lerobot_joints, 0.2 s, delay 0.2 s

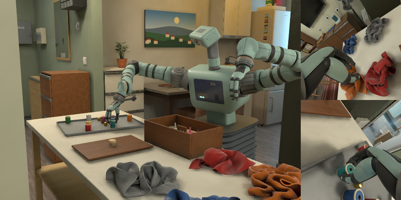R joints 85 92 -84 117 73 -56 77, 540 -327 39, 0 0 -100, 100 0 0, 25, tips 13 20 105, 18 57 105, 3 57 106. L joints 111 102 -75 110 113 -94 79, 520 386 262, 0 0 -100, -96 -28 0, 21, tips 12 -23 104, 18 -56 105, 3 -56 105. Torso joints 162. Base. Camera 1515 948 442, -69 -70 -17, -71 70 0
{"right_j1.pos": 85.2, "right_j2.pos": 91.8, "right_j3.pos": -83.5, "right_j4.pos": 117.0, "right_j5.pos": 73.4, "right_j6.pos": -55.5, "right_j7.pos": 76.9, "right_grip.pos": 31, "right_thumb_x.pos": 13.0, "right_thumb_y.pos": 19.6, "right_thumb_z.pos": 105.1, "right_index_x.pos": 17.7, "right_index_y.pos": 57.1, "right_index_z.pos": 105.2, "right_middle_x.pos": 3.0, "right_middle_y.pos": 56.7, "right_middle_z.pos": 105.8, "left_j1.pos": 110.9, "left_j2.pos": 101.9, "left_j3.pos": -74.7, "left_j4.pos": 109.5, "left_j5.pos": 113.2, "left_j6.pos": -93.7, "left_j7.pos": 78.9, "left_grip.pos": 26, "left_thumb_x.pos": 12.4, "left_thumb_y.pos": -22.7, "left_thumb_z.pos": 104.1, "left_index_x.pos": 17.6, "left_index_y.pos": -56.1, "left_index_z.pos": 104.9, "left_middle_x.pos": 2.9, "left_middle_y.pos": -56.0, "left_middle_z.pos": 105.1, "t1.pos": 161.7, "forward.pos": 0.0, "left.pos": 0.0, "turn_left.pos": 0.0}

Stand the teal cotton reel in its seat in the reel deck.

{"right_j1.pos": 87.5, "right_j2.pos": 93.1, "right_j3.pos": -82.4, "right_j4.pos": 117.8, "right_j5.pos": 77.8, "right_j6.pos": -58.0, "right_j7.pos": 75.5, "right_grip.pos": 9, "right_thumb_x.pos": 14.4, "right_thumb_y.pos": 31.9, "right_thumb_z.pos": 101.9, "right_index_x.pos": 17.8, "right_index_y.pos": 53.2, "right_index_z.pos": 104.3, "right_middle_x.pos": 3.0, "right_middle_y.pos": 52.9, "right_middle_z.pos": 103.7, "left_j1.pos": 110.9, "left_j2.pos": 101.9, "left_j3.pos": -74.7, "left_j4.pos": 109.6, "left_j5.pos": 113.2, "left_j6.pos": -93.6, "left_j7.pos": 78.9, "left_grip.pos": 26, "left_thumb_x.pos": 12.8, "left_thumb_y.pos": -23.1, "left_thumb_z.pos": 104.0, "left_index_x.pos": 17.5, "left_index_y.pos": -56.2, "left_index_z.pos": 104.9, "left_middle_x.pos": 2.9, "left_middle_y.pos": -56.0, "left_middle_z.pos": 105.1, "t1.pos": 161.8, "forward.pos": 0.0, "left.pos": 0.1, "turn_left.pos": 0.0}
